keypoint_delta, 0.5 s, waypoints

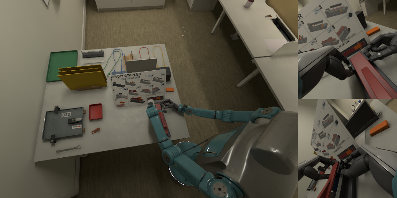R 158 1062 438, -96 0 -27, -27 26 93, 10, tips 13 29 125, 18 63 126, 6 45 69. L 80 1055 417, 16 99 4, 27 0 -96, 8, tips 17 -31 124, 17 -63 125, 7 -45 63. Base. Camera 1966, 4 91 42, 100 -5 0

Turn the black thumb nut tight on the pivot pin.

R500500500501498493497502506t499496500i502505500m500500500 L501500501497500507501500492t503476491i503524491m500500500 B500500500
